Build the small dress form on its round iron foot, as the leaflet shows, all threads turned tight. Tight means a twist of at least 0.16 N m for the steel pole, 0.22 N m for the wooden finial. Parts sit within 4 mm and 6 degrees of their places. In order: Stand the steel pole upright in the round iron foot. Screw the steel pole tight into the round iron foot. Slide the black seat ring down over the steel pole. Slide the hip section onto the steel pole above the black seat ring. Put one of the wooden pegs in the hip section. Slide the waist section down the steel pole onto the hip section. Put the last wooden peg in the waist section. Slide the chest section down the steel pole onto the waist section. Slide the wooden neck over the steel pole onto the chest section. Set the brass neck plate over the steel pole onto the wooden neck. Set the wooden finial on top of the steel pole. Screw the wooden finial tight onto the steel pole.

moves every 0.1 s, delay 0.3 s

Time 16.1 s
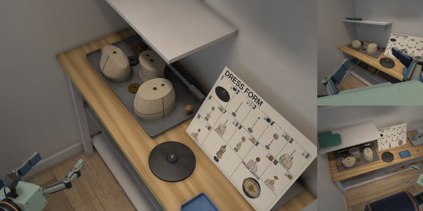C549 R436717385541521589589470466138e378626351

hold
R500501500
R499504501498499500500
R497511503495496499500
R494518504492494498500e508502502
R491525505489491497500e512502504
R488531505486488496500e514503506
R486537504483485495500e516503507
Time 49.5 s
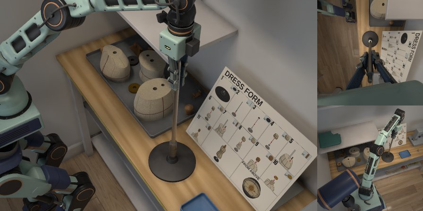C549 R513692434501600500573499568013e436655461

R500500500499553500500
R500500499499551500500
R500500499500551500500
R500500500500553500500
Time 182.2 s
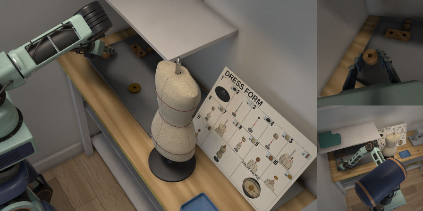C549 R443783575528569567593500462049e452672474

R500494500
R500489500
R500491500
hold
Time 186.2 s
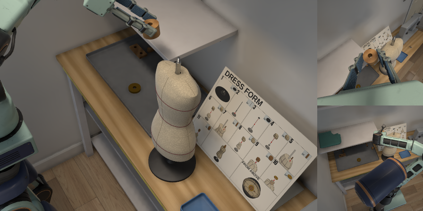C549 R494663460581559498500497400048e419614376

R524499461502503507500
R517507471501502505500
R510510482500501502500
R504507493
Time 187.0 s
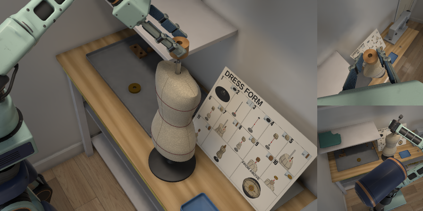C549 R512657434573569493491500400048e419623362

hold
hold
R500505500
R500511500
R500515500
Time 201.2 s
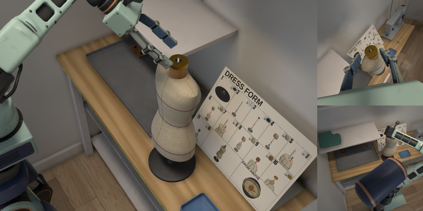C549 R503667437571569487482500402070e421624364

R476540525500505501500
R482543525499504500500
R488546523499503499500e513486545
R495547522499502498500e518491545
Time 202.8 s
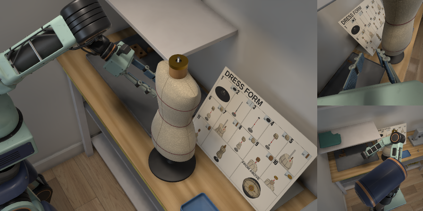C549 R499739474578558477471502404046e458636426

R529540521500502500500
R530537521500503501500
R530535521501504502500
R526528518501504502500
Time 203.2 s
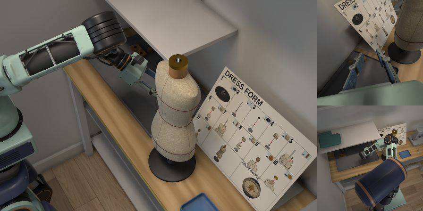C549 R511757482580555475469502405046e466654437

R519520513500503502500
R511511508
R505505503501501501500
R502502500
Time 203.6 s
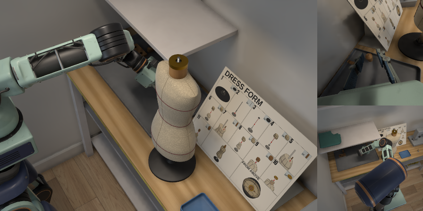C549 R523770491577557470463501407046e467670447

R501501500
hold
hold
hold
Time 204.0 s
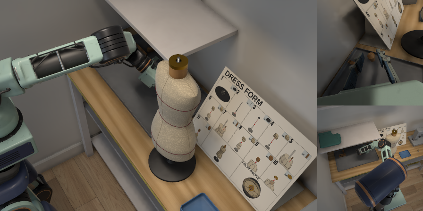C549 R525772493576558469461501408046e467674449

R505508499
R509516498
R510520497
R508519498500500501500
R506515498
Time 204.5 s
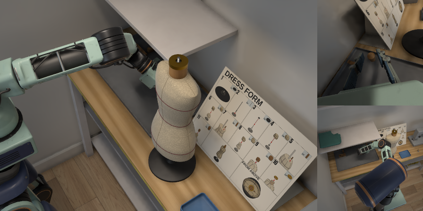C549 R526775492576558469461501408046e467675449

R504511498
hold
R500502500
hold
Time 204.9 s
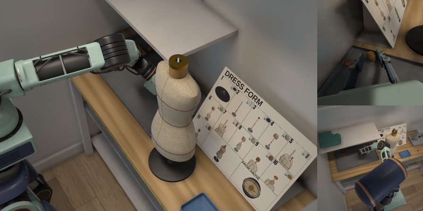C549 R529782491575558469461501408046e467681450

R500500500500500500460
R500500500500500500460
R500500500500500500460
R500500500500500500467
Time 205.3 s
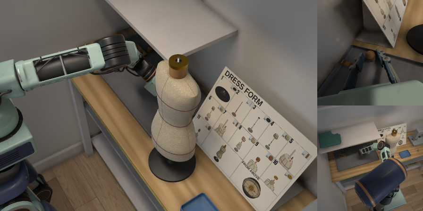C549 R530783491575558469461501408046e467682450

hold
hold
R500499500
R500494500
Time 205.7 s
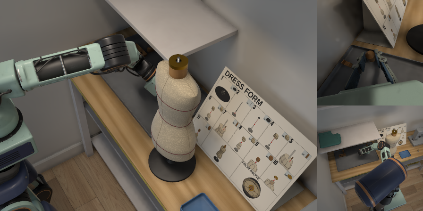C549 R530783491575558469461501408032e467682450

R500489500e501494497
R500492500e501496497
Re501500497
hold
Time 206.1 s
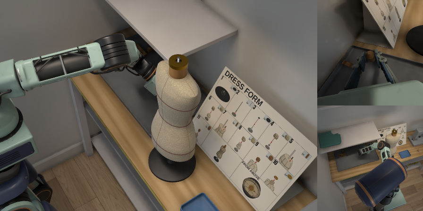C549 R530781491575558469461501408031e467681450

hold
R494490496500499499500
R486480491
R478471486501499499500
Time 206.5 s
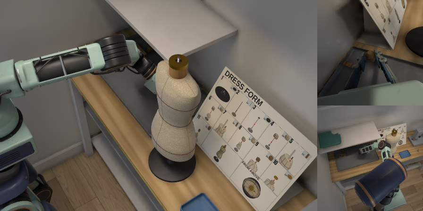C549 R530780491575558469461501408031e468681449

R472467482501499498500
R470464481501500498500
R469463480
R470461481500501501500
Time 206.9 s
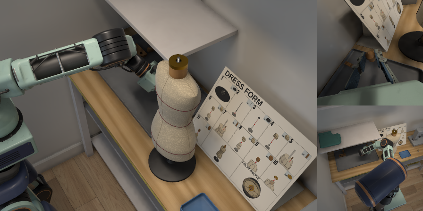C549 R522770487577557472463503407031e468672444

R471460482
R472457483500502501500e488463482
R474457484499502502500e486465482
R475456485499503502500e482463482
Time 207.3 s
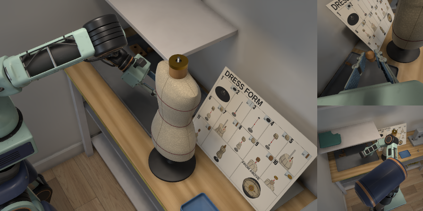C549 R509754478578557473464505407031e466655436

R476454485499503502500e478462482
R478453485499503502500e475461481
R481453485498503503500e472462480
R483453485499503503500e467463478
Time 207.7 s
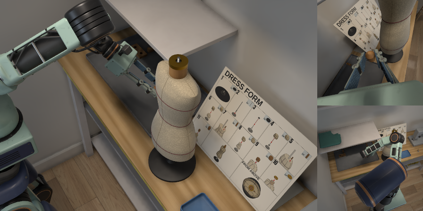C549 R497735471576559471462504408031e460639427

R485452485499503502500e464465477
R489450484499503501500e461467476
R492450484499503501500e460471475
R496449484e460476474
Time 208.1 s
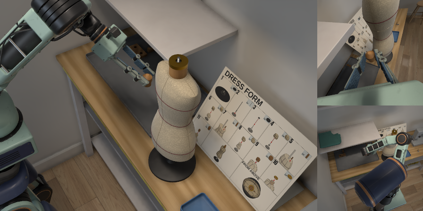C549 R489715464572561469459501409031e447622418

R500449483500502500500e464483472
R505450483e472490471
R509451482499501499500e480497471
R514452481499500498500e487502471
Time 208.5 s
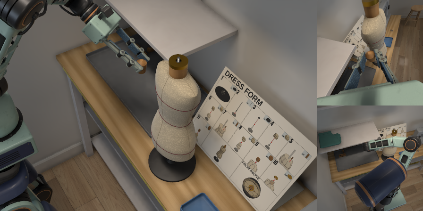C549 R486693457571562466457500410031e430609406

R518453480499499498500e491505472
R520460481499498497500e494506476
R520467483499498497500e496507480
R517476486499498498500
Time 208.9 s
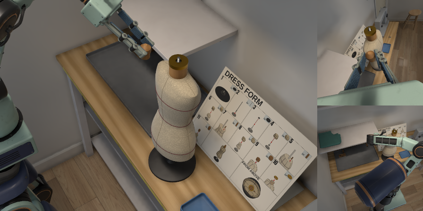C549 R490672449571562466457500410031e421607392

R512484489499498498500
R508492490
R506496491
R504498494
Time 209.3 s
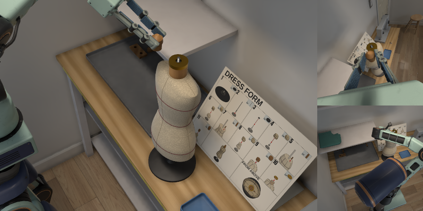C549 R497660443573560468460500409031e419610382

hold
R500500499
hold
R500500500500499500500
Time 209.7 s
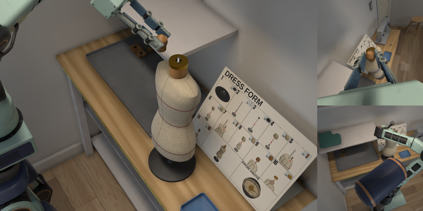C549 R500658439574559468460500408031e418612379

hold
R500500500
hold
hold
R510501495
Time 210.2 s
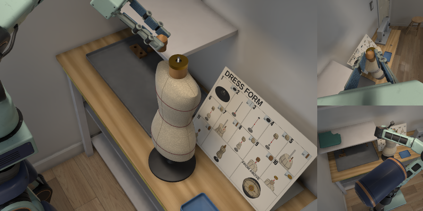C549 R500658439575558468461500408031e418612378

R520501491
R524501490
R522501491
R515501493500500500500
R508503496
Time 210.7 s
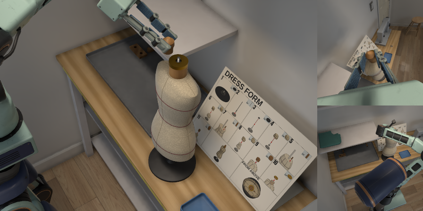C549 R505658437574559468461500408031e419613378

R503504499
R501505500
R500506500
R500507500
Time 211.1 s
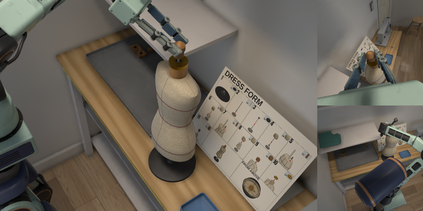C549 R511659434574559468461500408031e421614377

hold
hold
hold
R500502500
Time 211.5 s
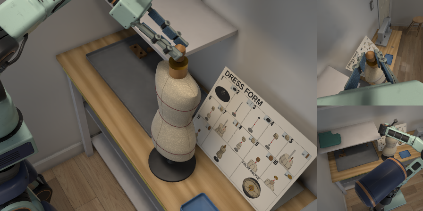C549 R511662434574559468461500408031e422614377

R500503500500500500516
R500503500
hold
hold
R500500500500500501500
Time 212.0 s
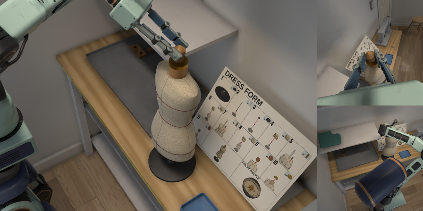C549 R511662434574559468461500408033e422615377

R500499500501500504500
R501498500502500508500
R502496499503500512500
R503496499504499516500
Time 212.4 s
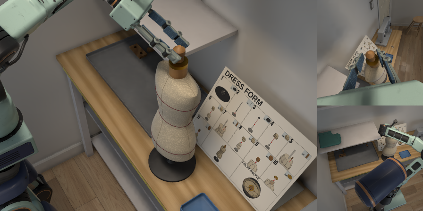C549 R511663434574559468461500408048e422615377

R502497499504499517500
R502497499505500517500
R501498500505500517500
R501499499506500517500
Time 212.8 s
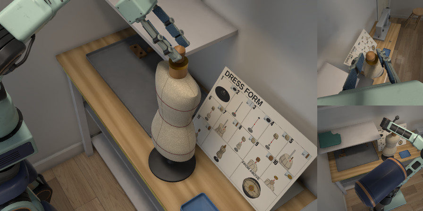C549 R512661434563573472462497408048e425616377

R501500500507499517500
R501501500507499516500
R501502500508500515500e512504510
R500502499509500515500e508501511
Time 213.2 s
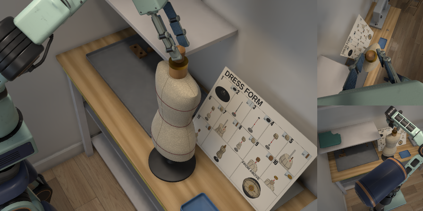C549 R512660434541589478463494407048e433620380

R500502499509500514500e509503511
R501504499508500513500e511505511
R502505500506500511500e511505510
R501504500503496508500e510504508
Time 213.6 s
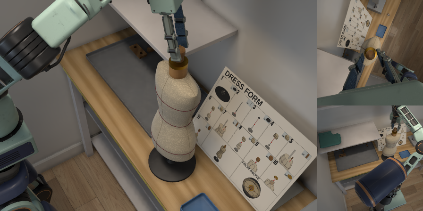C549 R512661434518598490465497406048e439622385

R500503500501478504500e504501505
R500501500500458501500
R500500500500449500500e500500501
R500500500500447500500
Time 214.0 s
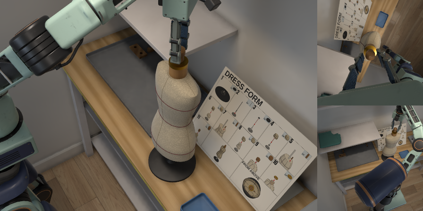C549 R513663434501600500468500405048e443624389

R500500500500448500500e498497501
R500500500500447500500
R500500500500447499500e498499500
R500500500500447500500
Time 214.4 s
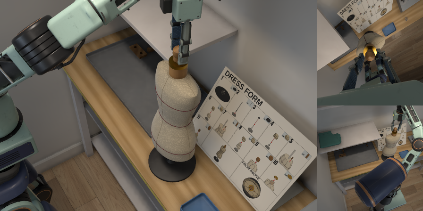C549 R513663434500600500537500407048e444625389

R500499500500448500500e499499500
R500500500500448500500
R500500499500447500500e499499500
R500501500500447500500
